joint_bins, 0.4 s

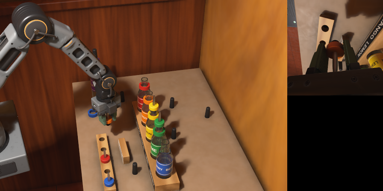R joints -5 39 109 0 32 81, 492 37 126, 0 0 -100, 97 25 0, 33. Torso joints 554. Base. Camera 185 -1098 1178, 29 72 -63, 93 -37 0

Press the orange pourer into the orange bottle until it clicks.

130 130 76 129 179 78 1 128 128 128 128
